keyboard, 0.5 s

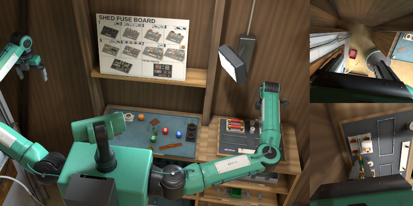R 523 1289 1211, -2 100 2, -16 2 -99, 13. L -606 1045 1276, 0 100 0, 99 0 -15, 110. Base. Camera 1387, -1 69 72, 100 2 0

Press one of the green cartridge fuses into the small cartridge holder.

R> d38 f25 w7 k1 x13
